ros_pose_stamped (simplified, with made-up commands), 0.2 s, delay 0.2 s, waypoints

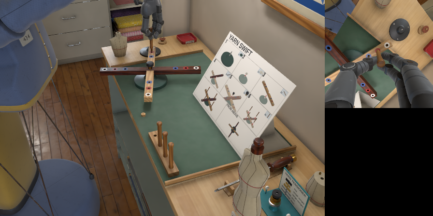R 580 290 173, 0 9 -100, 51 86 7, 1, tips 0 -13 176, 15 15 178, -15 5 176. Camera 760 -1192 862, -8 80 -60, 100 8 -2
pose: {position: {x: 0.5797, y: 0.2899, z: 0.1730}, orientation: {x: -0.263, y: -0.964, z: -0.042, w: 0.013}}
gripper: {position: 0.0008}
thumb: {thumb_x: 0.0000, thumb_y: -0.0132, thumb_z: 0.1760}
index: {index_x: 0.0152, index_y: 0.0151, index_z: 0.1784}
middle: {middle_x: -0.0152, middle_y: 0.0051, middle_z: 0.1755}

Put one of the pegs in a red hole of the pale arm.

pose: {position: {x: 0.5796, y: 0.2894, z: 0.1636}, orientation: {x: -0.263, y: -0.964, z: -0.042, w: 0.013}}
gripper: {position: 0.0000}
thumb: {thumb_x: 0.0000, thumb_y: -0.0082, thumb_z: 0.1740}
index: {index_x: 0.0152, index_y: 0.0047, index_z: 0.1745}
middle: {middle_x: -0.0152, middle_y: 0.0056, middle_z: 0.1762}
